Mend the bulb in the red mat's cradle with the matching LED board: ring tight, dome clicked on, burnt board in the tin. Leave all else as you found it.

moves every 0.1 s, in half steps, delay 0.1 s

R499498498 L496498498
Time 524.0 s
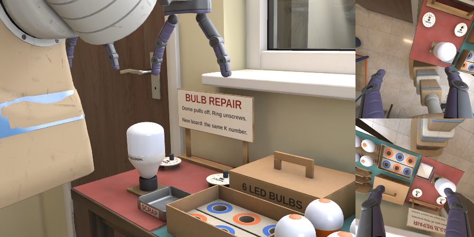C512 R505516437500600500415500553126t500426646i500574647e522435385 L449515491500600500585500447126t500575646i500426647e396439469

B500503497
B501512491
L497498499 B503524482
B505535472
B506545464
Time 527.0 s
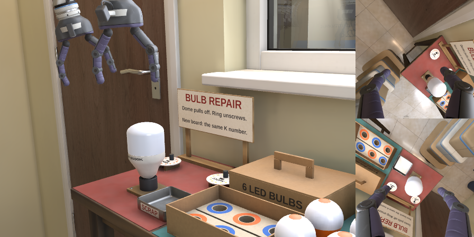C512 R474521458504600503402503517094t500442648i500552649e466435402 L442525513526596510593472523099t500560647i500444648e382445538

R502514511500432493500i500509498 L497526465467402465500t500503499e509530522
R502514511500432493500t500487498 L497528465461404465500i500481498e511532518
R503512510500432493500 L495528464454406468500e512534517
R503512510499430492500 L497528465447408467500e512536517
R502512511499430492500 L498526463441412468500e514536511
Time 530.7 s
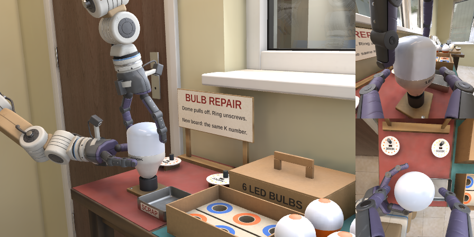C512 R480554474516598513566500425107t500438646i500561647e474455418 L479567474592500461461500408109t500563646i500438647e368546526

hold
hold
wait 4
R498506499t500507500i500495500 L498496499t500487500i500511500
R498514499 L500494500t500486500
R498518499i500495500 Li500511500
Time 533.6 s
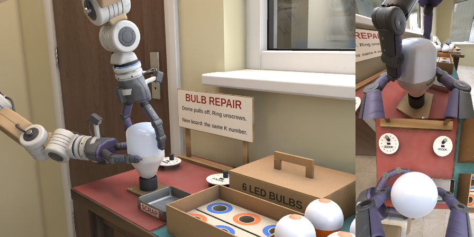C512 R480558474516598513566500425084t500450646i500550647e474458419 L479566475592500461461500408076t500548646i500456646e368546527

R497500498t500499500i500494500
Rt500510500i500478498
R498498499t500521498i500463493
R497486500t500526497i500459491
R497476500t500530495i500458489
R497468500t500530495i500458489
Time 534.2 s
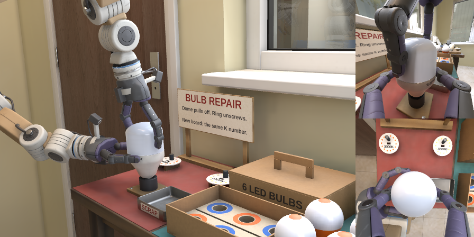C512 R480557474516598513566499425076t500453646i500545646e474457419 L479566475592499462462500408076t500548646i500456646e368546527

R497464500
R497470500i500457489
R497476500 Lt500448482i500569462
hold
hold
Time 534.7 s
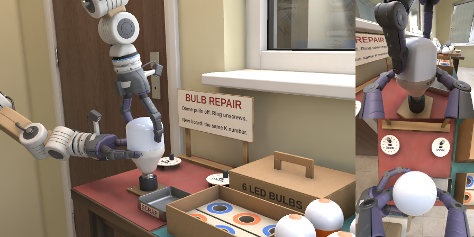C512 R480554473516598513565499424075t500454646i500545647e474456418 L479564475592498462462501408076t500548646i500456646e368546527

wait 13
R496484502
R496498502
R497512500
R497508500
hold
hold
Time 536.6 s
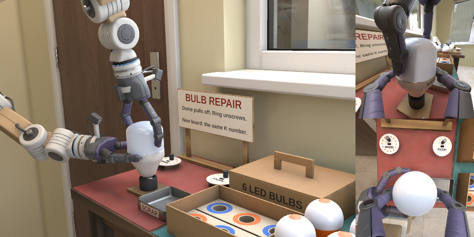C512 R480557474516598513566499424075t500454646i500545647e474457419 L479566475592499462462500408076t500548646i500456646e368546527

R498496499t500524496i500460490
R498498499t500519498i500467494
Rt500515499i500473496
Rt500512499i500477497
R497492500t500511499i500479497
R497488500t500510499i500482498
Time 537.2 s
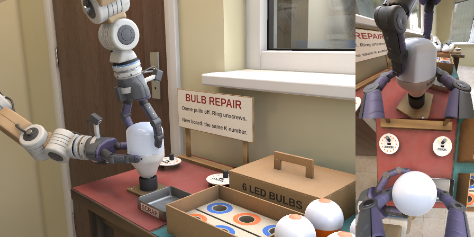C512 R480557474516598513566499424077t500453646i500546647e474457419 L479566475592500462462500408076t500548646i500456646e368546527

R496486499t500509499i500483498
R497486498t500508500i500484499
R498490499i500485499
Ri500487499
Rt500509500
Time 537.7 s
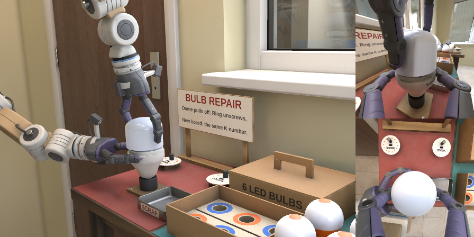C512 R480555474516598513566500425078t500451646i500545647e474456419 L479566475592500461461500408076t500548646i500456646e368546527

Rt500508500
Ri500488499
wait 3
R498490499
R498482499
R497478498
R498476499
R503470502
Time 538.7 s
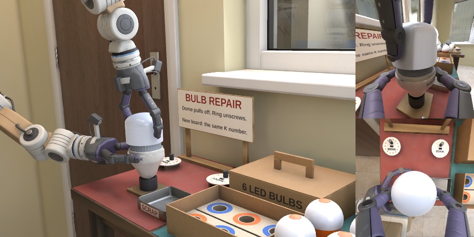C512 R480551474516598513566500425078t500451646i500545647e473454417 L479566475592500461461500408076t500548646i500456646e368546527

R513466510
R534472528
R553486546
R568496556
R569500558e486550555
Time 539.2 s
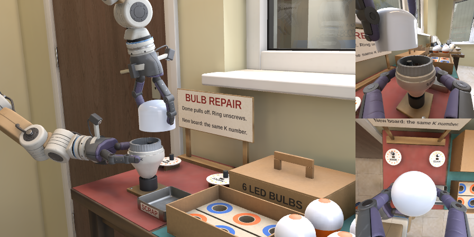C512 R491546483515598513566500425078t500451646i500545647e470456423 L479566475592500462462500408076t500548646i500456646e368546527

R555518547e491566551
R539542532e494568541
R519570515e499570532
R505588504e505574519
R498594499e505572514
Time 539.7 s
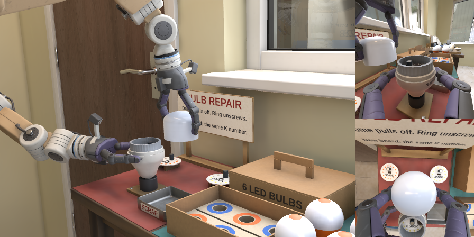C512 R501560491515598513566500425078t500451646i500545647e470473433 L479566475592500462462500408076t500548646i500456646e368546527

R497594498e500578513
R497580498e496572512
R498560496
R497542498
R497528498
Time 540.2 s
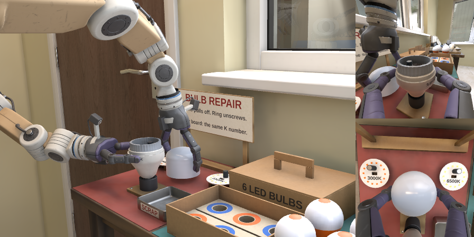C512 R501580491516598513566500425078t500451646i500545647e469488435 L479566475592500461461500408076t500548646i500456646e368546527

R497514498
hold
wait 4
R498496496t500504500i500494500
R498494496t500501500i500500501
Rt500498500i500502500
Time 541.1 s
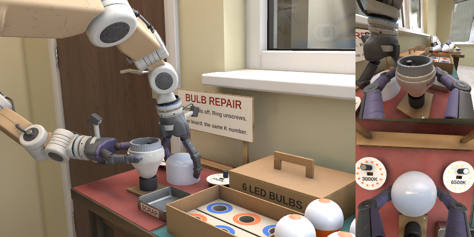C512 R501582491516598514566500425079t500451646i500546647e469490435 L479566475592500461461500408076t500548646i500456646e368546527

Rt500496500i500504500
Rt500493500i500507500
R497492498i500507500
R497472498t500498500i500504500
R498448496t500501500
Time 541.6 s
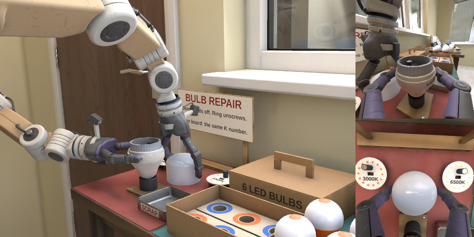C512 R501580491516598513566500425094t500444646i500554647e469488435 L479566475592500461461500408076t500548646i500456646e368546527

R496424495499502502500
R495404496499506504500
R495396496497520510500
R492402491493536515500
R473434479495562516500
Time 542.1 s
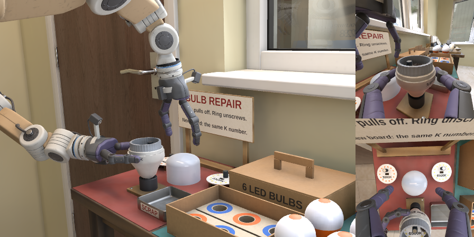C512 R500556490511599509554502416092t500445646i500554647e467474436 L479566475592500461461500408076t500548646i500456646e368546527

R455466466499586514500
R448486456500600513500e525474467
R445496450500606513500e526470462
R442500451499608512500e518470466
R444500455498608509500e513478472
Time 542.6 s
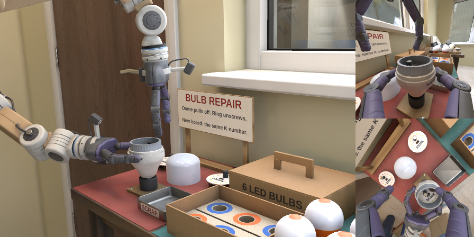C512 R487552480505600503466504406092t500445646i500554647e472466427 L479566475592500461461500408076t500548646i500456646e368546527

R453500462497608508500e509488482
R465500471498610506500e506496489
R481500483500610503500e501498498
R492500494502610501500e499500502
R497500498502608501500e498504506
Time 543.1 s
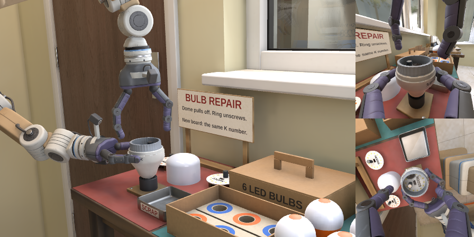C512 R480552474502600499402502480092t500445646i500554647e474464423 L479566475592500461461500408076t500548646i500456646e368546527

R497500498500606500500e498506506
R498498499501608498500e498506506
R498500499501606498500e498502503
R497500498503608500500
R497498498503608500500e500504503
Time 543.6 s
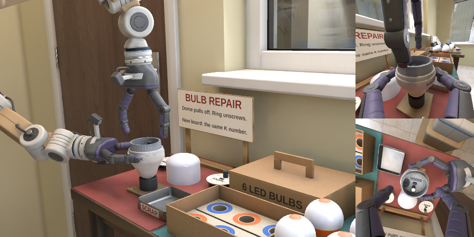C512 R479553474502600499430502572092t500445646i500554647e475465423 L479566475592500461461500408076t500548646i500456646e368546527

R498502499501610498500e496500505
R497504500501608498500
R498516499503606500500e505522504
R500526497504600498500e504520505
R498524496501578498500e502520507
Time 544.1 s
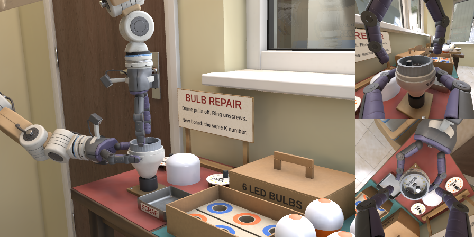C512 R480557474501600499522501597092t500445646i500554647e475467424 L479566475592500461461500408076t500548646i500456646e368546527

R497516498501554498500e503516502
R497508498501530498500
R498500499
hold
hold
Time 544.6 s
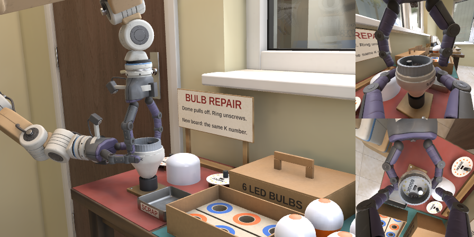C512 R480559474502600499547500588092t500445646i500554647e476470424 L479566475592500461461500408076t500548646i500456646e368546527

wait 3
R500494497t500512500i500489500
R500492497500500503500
R500496497i500489500
R498500499500500500500t500505500i500489500
Rt500503500i500490500
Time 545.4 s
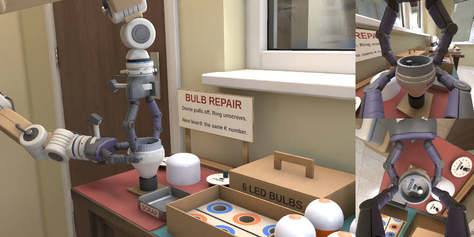C512 R480559474501600499547501589070t500457646i500543647e476469424 L479566475592500461461500408076t500548646i500456646e368546527

R497498498500498500500t500504500i500500499
Rt500499500i500491499
R500498497500498500500t500513498i500472493
R498498499500494500500t500525495i500454485
R497498498500486500500t500530493i500453482
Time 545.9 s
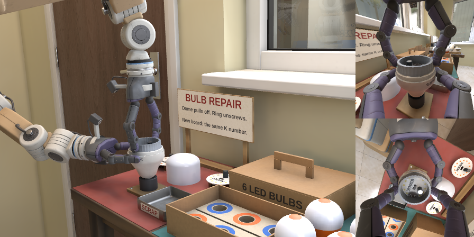C512 R480559474501600499545500589064t500458646i500539646e476470424 L479566475592500461461501408076t500548646i500456646e368546527

R497498498500464500500t500535490i500450480
R498498496498438499500
R498496496497414500500
R497496498499398502500
R497496498499392502500e488478506
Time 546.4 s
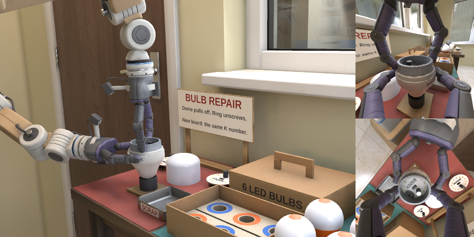C512 R480559474501600499493501600063t500459646i500538646e474467425 L479566475592500462462501408076t500548646i500456646e368546527

R498496496499390502500
R498496496499392502500
R498498496497390500500
R500498497498394499500e495500506
R498496499499394502500
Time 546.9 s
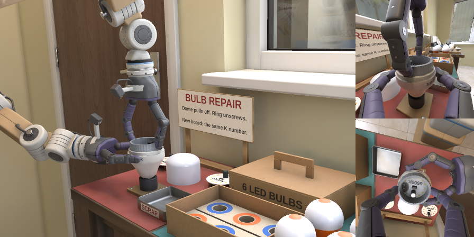C512 R480559474501600499412502547063t500459646i500538646e472462426 L479566475592500462462501408076t500548646i500456646e368546527

R500496497499390502500e500504503
R500496497500392500500e502504501
R498498499500392500500e500506503
R498498499498390499500e499506504
R498496499497392500500e499506504
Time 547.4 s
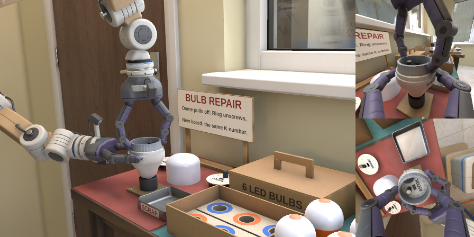C512 R480559474501600499414500449062t500459646i500538646e472462425 L479566475592500462462500408076t500548646i500456646e368546527

R498496499499392502500
R498498499500392500500e498500503
R498496499500394500500e502506501
R498496499499394502500
R498496499499392502500e498500503
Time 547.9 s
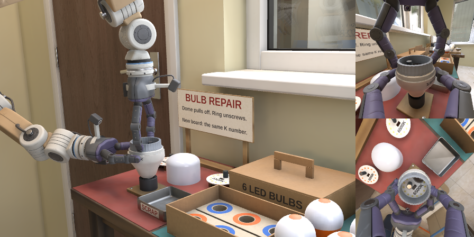C512 R480559474501600499497499400062t500459646i500538646e472462425 L479566475592500462462500408076t500548646i500456646e368546527

R497496498500390500500e502506501
R498498499500392500500
R498496499499406502500e498504506
R496496499497426500500
R497498498500458500500
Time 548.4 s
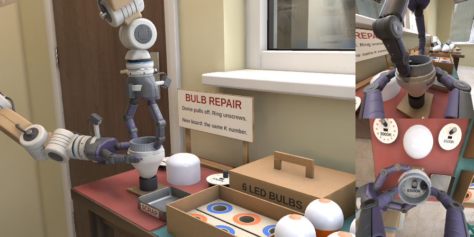C512 R480559474501600499579498438062t500459646i500538646e472462426 L479566475592500462462500408076t500548646i500456646e368546527

hold
R498498499500498500500
hold
hold
R497496498500506500500t500526495i500460488
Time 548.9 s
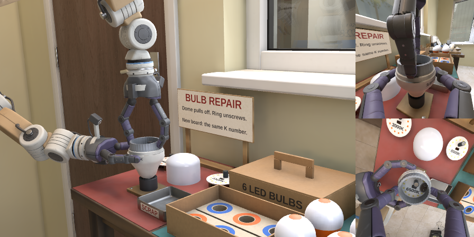C512 R480559474501600499586498449062t500459646i500538646e471461426 L479566475592500462462500408076t500548646i500456646e368546527

R497496498500510500500t500509499i500486498
R498498499500510500500t500499500i500501500
R498498499500512500500t500497500i500503500
R498498499501534498500t500495500i500504500
R498498499501562498500t500492500i500509500
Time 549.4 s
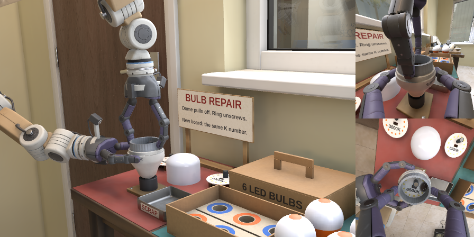C512 R480559474501600498580498440068t500456646i500541646e472462426 L479566475592500461461500408076t500548646i500456646e368546527

R497496498501588498500t500494500
R497496498501602498500t500498500i500505500
R498498499501604498500i500501500
R498498499501606498500
R498498499501610498500
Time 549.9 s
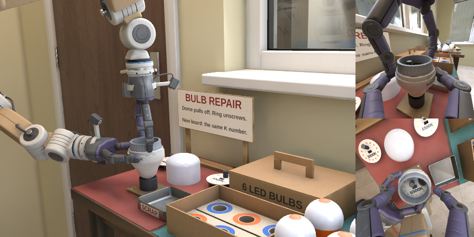C512 R480559474501600499506498400081t500451646i500548647e475468425 L479566475592500461461500408076t500548646i500456646e368546527

R498498496501610498500e506516499
R497498498501606498500e502508501
R497496498501606498500e498500503
R498498499501608498500
R498498499501606498500e496500505
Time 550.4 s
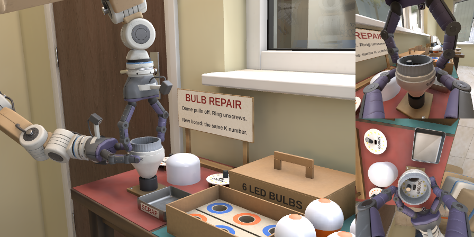C512 R480559474501600499418500442080t500451646i500548647e476470424 L479566475592500461461500408076t500548646i500456646e368546527

R498498499501608498500e496498505
R497496498501606498500e499500502
R497496498501608498500e499502502
R498496499501608498500e500502500
R497498500501610498500e498500503
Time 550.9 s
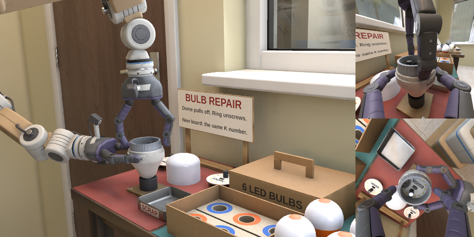C512 R480559474501600498407502538080t500451646i500548647e476469424 L479566475592500461461500408076t500548646i500456646e368546527

R498498499501608498500e499500502
R497498498501606498500e500502500
R497498498501608498500e499500502
R498496499501606498500
R498496499501606498500e499506504
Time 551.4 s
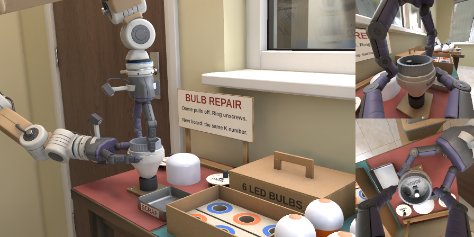C512 R480559474501600498483502599080t500451646i500548647e476470424 L479566475592500461461500408076t500548646i500456646e368546527

R498498499503594500500
R497498498501574498500e498494499
R497498498501544498500
R498496499
hold
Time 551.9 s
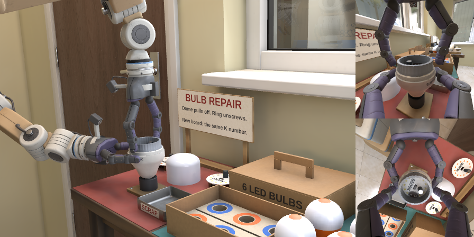C512 R480559474501600499547500588080t500451646i500548647e476469424 L479566475592500461461500408076t500548646i500456646e368546527

hold
R497498498500494500500t500506500i500494500
R497498498500490500500t500512500i500488500
R498498499500490500500i500488500
Rt500505500i500494500
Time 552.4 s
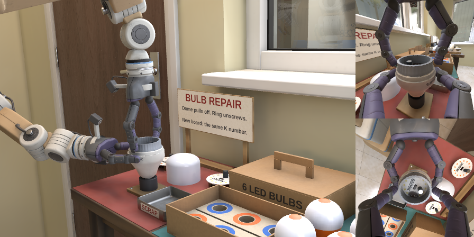C512 R480559474501600499542500591067t500459646i500542647e476469424 L479566475592500461461500408076t500548646i500456646e368546527

R498496499500498500500t500507499i500487498
R497496498500492500500t500517497i500473495
R497498498500466500500t500525495i500463490
R498498499499438502500
R498496499499414502500t500527494i500462489e488482509
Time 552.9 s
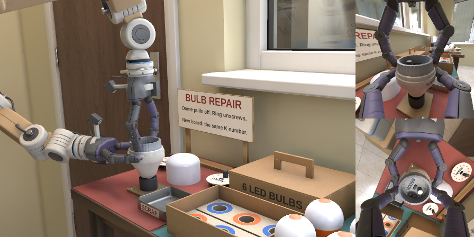C512 R480559474501600499525501597063t500460646i500540646e475468424 L479566475592500462462500408076t500548646i500456646e368546527

R497496498500400500500
R497496498500394500500
R498496499497392500500
R498496499497392500500
R497496498499394502500e494494505
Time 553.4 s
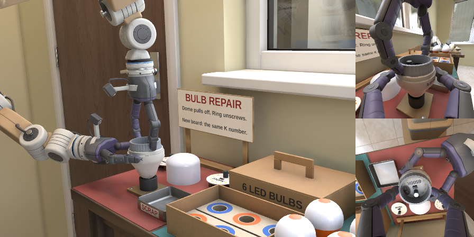C512 R480559474501600498436502576063t500461646i500540646e472462425 L479566475592500462462501408076t500548646i500456646e368546527

R497496498499394502500e499502502
R497496498499392502500e500506503
R497496498499392502500
R497496498499392502500e498500503
R497496498499392502500e502506501
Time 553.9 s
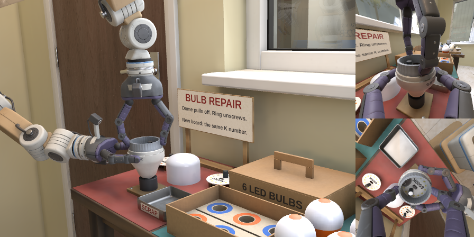C512 R480559474501600499401501486063t500461646i500540646e472462425 L479566475592500462462501408076t500548646i500456646e368546527

R497498498499394502500
R498498496500394500500e499504504
R497496498498392499500e500506503
R498496496497392500500
R500496497499394502500e499500502
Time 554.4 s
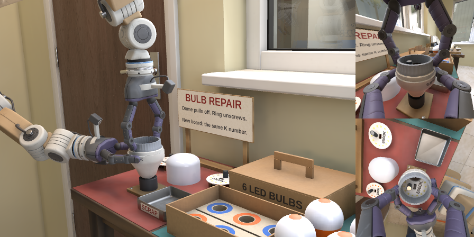C512 R480559474501600499459500409063t500461646i500540646e471461426 L479566475592500462462501408076t500548646i500456646e368546527

R497496498499392502500e503510502
R497498498499392502500e502506501
R500498497499392502500e498500503
R500496497497394500500e499502502
R498496499498408499500
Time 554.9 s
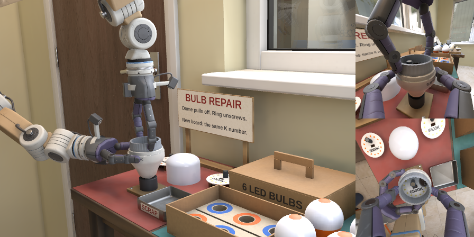C512 R480559474501600499555499417063t500461646i500540646e472462425 L479566475592500462462501408076t500548646i500456646e368546527

R498496499500426500500e502506501
R498496499500458500500
R500498497500486500500
hold
hold
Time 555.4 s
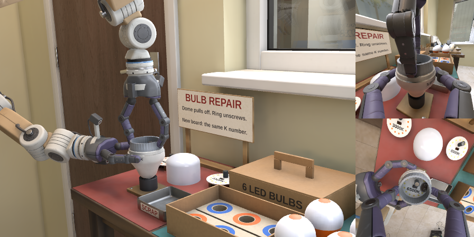C512 R480559474501600499586499449063t500461646i500540646e472462425 L479566475592500462462500408076t500548646i500456646e368546527

R498496499500506500500t500514498i500480497
R498496499500510500500t500501500i500500501
R498496499500510500500t500498500i500502500
R498498499500512500500t500496500i500504500
R497498498501534498500t500492500i500507500
